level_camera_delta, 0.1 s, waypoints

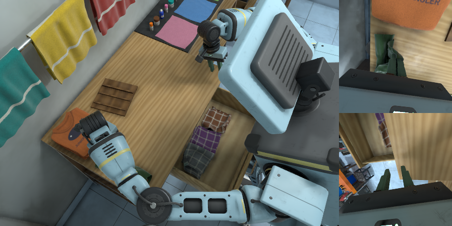R 199 923 728, 27 95 -16, -83 31 46, 30. L -248 920 351, 0 100 1, 50 -1 86, 2. Base. Camera 1811, -1 88 48, 100 2 0

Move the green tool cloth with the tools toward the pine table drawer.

R499501501500500500500 L503508519500474500502 B500500500
